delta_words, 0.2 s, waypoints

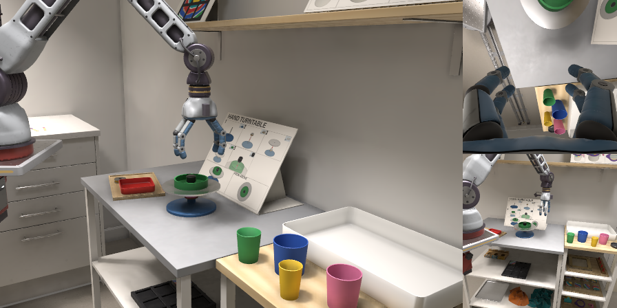R -85 284 1212, 0 100 0, 90 0 45, 95, tips 18 -57 147, 18 54 147, -18 54 147, -18 -54 147. Base. Camera 523, 0 24 97, 100 -1 0

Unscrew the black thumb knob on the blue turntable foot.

R left 8 down 18 away 32 cw 28 close 15t500506500i500490500m500490500r500511500 B500500500
